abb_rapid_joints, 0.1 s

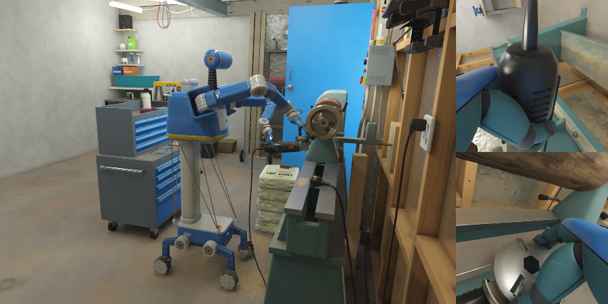R joints 113 19 -110 79 78 -80 143, 648 29 989, 29 7 -95, 57 -82 11, 96, tips 14 -16 122, 22 107 123, 4 100 126. L joints 75 59 -98 131 -2 -42 24, 501 26 903, 81 -2 -58, 5 100 5, 36, tips 27 -25 123, 20 -75 126, 9 -78 125. Torso joints 586. Base. Camera 837 -1998 1373, -31 92 -24, 95 32 1
T_ROB_R: MoveAbsJ [112.9,19.2,-109.6,79.3,78.4,-80.3,143.3], vmax, fine, tool0;
T_ROB_R: g_MoveTo 96.0;
T_ROB_R: Set_thumb [14.3,-15.6,121.6];
T_ROB_R: Set_index [22.0,107.3,123.5];
T_ROB_R: Set_middle [3.7,100.2,126.0];
T_ROB_L: MoveAbsJ [75.3,58.7,-98.4,131.5,-1.8,-42.5,24.0], vmax, fine, tool0;
T_ROB_L: g_MoveTo 36.1;
T_ROB_L: Set_thumb [27.4,-25.4,123.0];
T_ROB_L: Set_index [19.8,-75.3,126.0];
T_ROB_L: Set_middle [8.9,-77.6,124.8];
Set_torso [585.9];
Set_base [0.0,0.0,0.0];

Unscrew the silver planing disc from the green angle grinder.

T_ROB_R: MoveAbsJ [112.3,19.2,-109.9,79.0,77.6,-78.9,140.2], vmax, fine, tool0;
T_ROB_R: g_MoveTo 89.6;
T_ROB_R: Set_thumb [16.6,38.6,123.4];
T_ROB_R: Set_index [20.6,71.8,128.4];
T_ROB_R: Set_middle [3.9,83.0,125.7];
T_ROB_L: MoveAbsJ [75.4,58.5,-97.8,130.1,-2.7,-43.7,23.7], vmax, fine, tool0;
T_ROB_L: g_MoveTo 21.2;
T_ROB_L: Set_thumb [20.9,-63.1,106.3];
T_ROB_L: Set_index [19.9,-63.7,125.0];
T_ROB_L: Set_middle [4.3,-61.0,120.0];
Set_base [0.1,0.0,0.0];
